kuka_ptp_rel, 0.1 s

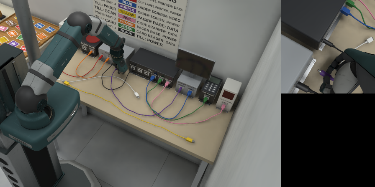R joints -84 54 87 32 98, 95 593 881, -57 24 -78, 78 -12 -61, 1, tips 18 35 106, 19 55 108, 7 46 62. Torso joints 711. Base. Camera 694 -490 2039, -25 63 -74, 90 44 6

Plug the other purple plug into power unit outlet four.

PTP_REL {A1 0.01, A2 0.63, A3 -1.25, A4 0.88, A5 -0.51}
GRIP(0.0)
